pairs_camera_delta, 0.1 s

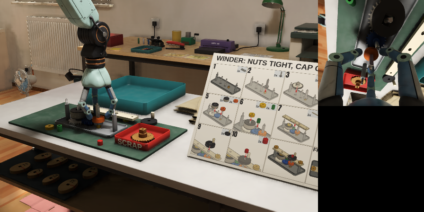R -195 22 1215, 0 95 30, 68 -22 70, 47, tips 0 -32 146, 27 15 147, -27 16 147. Base. Camera 460, -1 -95 -31

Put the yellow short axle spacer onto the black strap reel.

position x=-6 y=-36 z=-12 rotation rx=+0.0 ry=-1.5 rz=-0.5 grip=-8 thumb thumb_x=+0 thumb_y=+3 thumb_z=+0 index index_x=-4 index_y=-2 index_z=+0 middle middle_x=+4 middle_y=-2 middle_z=-1
